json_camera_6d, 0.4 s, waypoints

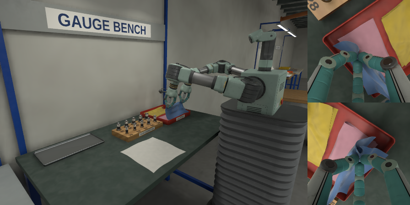R 238 -12 1515, -21 87 44, 72 44 -54, 4, tips 0 -8 146, 8 7 147, -9 7 147. L 108 26 1372, -21 87 44, -71 -44 54, 3, tips 0 8 146, 9 -7 147, -8 -7 147. Base. Camera 1372, 0 -97 -26
{"right": {"position": [0.238, -0.012, 1.515], "rotation": [0.665, -0.200, 0.720, 0.717, 0.442, -0.540], "gripper": 0.004, "thumb": [0.000, -0.008, 0.146], "index": [0.008, 0.007, 0.147], "middle": [-0.009, 0.007, 0.147]}, "left": {"position": [0.108, 0.026, 1.372], "rotation": [-0.668, 0.202, -0.716, -0.715, -0.442, 0.542], "gripper": 0.003, "thumb": [0.000, 0.008, 0.146], "index": [0.009, -0.007, 0.147], "middle": [-0.008, -0.007, 0.147]}, "base": [0.000, 0.000, 0.000]}

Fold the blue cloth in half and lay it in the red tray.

{"right": {"position": [0.210, -0.019, 1.539], "rotation": [0.666, -0.194, 0.720, 0.698, 0.504, -0.509], "gripper": 0.000, "thumb": [0.000, -0.002, 0.144], "index": [0.009, 0.005, 0.146], "middle": [-0.009, 0.005, 0.147]}, "left": {"position": [0.080, 0.020, 1.397], "rotation": [-0.667, 0.206, -0.716, -0.700, -0.500, 0.509], "gripper": 0.000, "thumb": [0.000, 0.002, 0.143], "index": [0.009, -0.005, 0.147], "middle": [-0.008, -0.005, 0.147]}, "base": [0.000, 0.000, 0.000]}
